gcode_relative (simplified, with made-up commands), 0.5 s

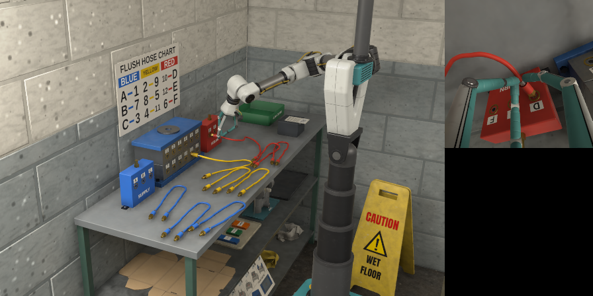R 682 -203 88, 37 -9 -93, 74 63 23, 4, tips 0 -5 197, 11 7 198, -6 -5 195. Base. Camera -649 1847 1027, 50 -78 -38, -84 -54 1

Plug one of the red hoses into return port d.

G91 G1 X5.8 Y4.4 Z-0.3 A0.2 B-1.6 C-2.6 S58.4
